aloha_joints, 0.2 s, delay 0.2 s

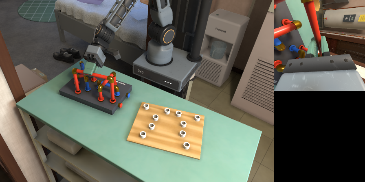R joints 21 9 127 -74 -31 142, 540 -87 1025, 84 20 -51, 50 12 86, 14. Torso joints 468. Base. Camera 1107 490 1623, -64 -39 -66, -54 84 3
[0.371, 0.154, 2.209, -1.287, -0.539, 2.475, 0.15, 0.468, 0.000, 0.000, 0.000]

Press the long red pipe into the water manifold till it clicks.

[0.375, 0.171, 2.221, -1.232, -0.553, 2.408, 0.00, 0.468, 0.000, 0.000, 0.000]
